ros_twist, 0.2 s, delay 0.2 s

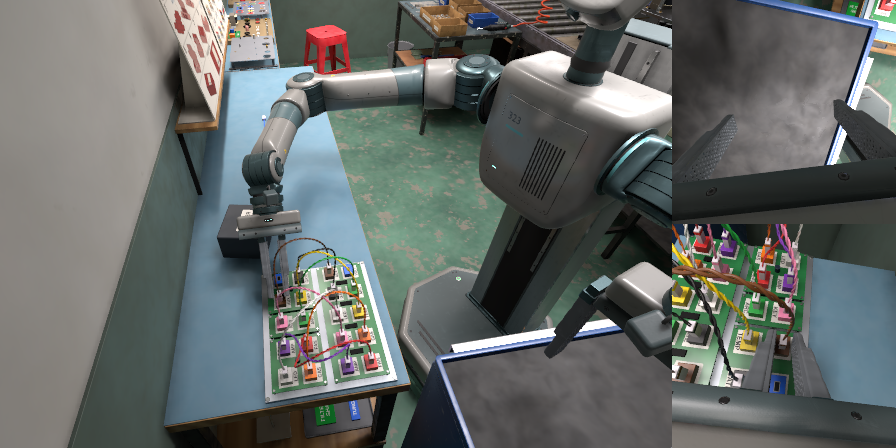R 693 -73 852, 21 64 -74, 95 -32 0, 21. L 452 399 1063, 0 0 -100, 0 -100 0, 128. Base. Camera 805 403 1509, -33 -63 -70, -88 47 -1

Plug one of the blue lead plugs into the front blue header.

right_twist: {linear: {x: -0.021, y: -0.058, z: 0.071}, angular: {x: 0.00, y: 0.00, z: 0.00}}
right_gripper: {position: 0.027}
left_twist: {linear: {x: 0.000, y: 0.000, z: 0.000}, angular: {x: 0.00, y: 0.00, z: 0.00}}
left_gripper: {position: 0.128}
cmd_vel: {linear: {x: 0.000, y: 0.000}, angular: {z: 0.00}}
